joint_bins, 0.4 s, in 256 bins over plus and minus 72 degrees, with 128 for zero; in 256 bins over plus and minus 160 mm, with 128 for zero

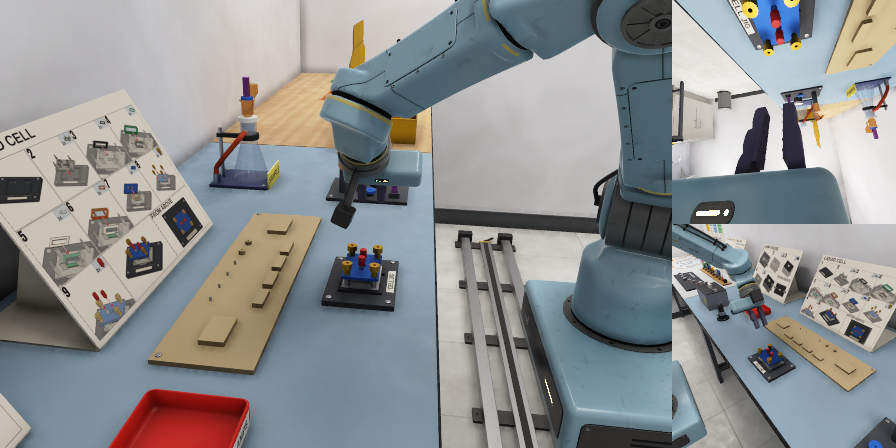R joints -68 43 -78 123 -5 50 66, 447 -23 163, 0 -60 -80, 100 1 0, 16. Torso joints 461. Base. Camera 381 765 459, 13 -91 -40, -99 -14 1

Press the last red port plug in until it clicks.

127 128 127 128 127 129 128 57 128 128 128 128
